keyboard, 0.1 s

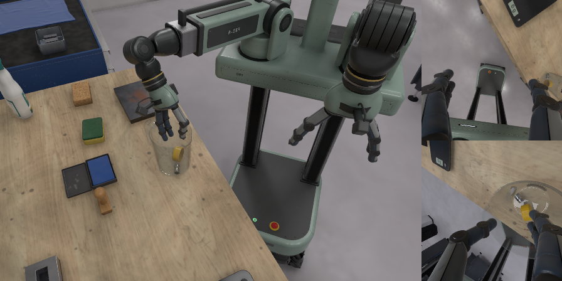R -71 629 607, 40 85 -33, -66 52 54, 55, tips 0 0 142, 12 73 147, -12 72 147. L 245 460 420, 0 100 0, -98 0 20, 126, tips 0 75 145, 12 -74 147, -12 -74 147. Camera 1684, 1 73 68, 100 -1 0

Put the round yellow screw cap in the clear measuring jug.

R> a6 r21 w3 e1 j3
